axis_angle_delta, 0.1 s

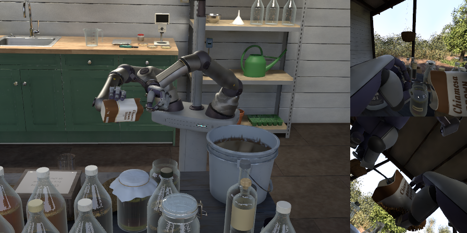R 830 -74 320, 92 38 -11, 4 17 98, 78, tips 18 1 137, 27 97 139, 5 93 138, -16 96 134. L 757 47 295, 75 11 -65, -24 -87 -42, 0, tips 18 -41 112, 24 -58 113, 5 -37 101, -11 -28 77. Camera 2185 616 856, -89 -30 -35, -33 94 3

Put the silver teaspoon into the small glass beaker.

right position: 0.0 0.0 0.0; rotation: -0.62 -0.78 0.00 0.1; gripper: 6.2; thumb: -0.1 1.7 0.0; index: 0.0 -0.4 0.0; middle: 0.0 -0.8 -0.1; ring: 0.0 -0.1 0.0
left position: 0.0 0.0 0.0; thumb: 0.0 0.0 -0.1; index: 0.0 0.1 -0.1; middle: 0.0 -0.1 0.3; ring: 0.0 0.0 0.1
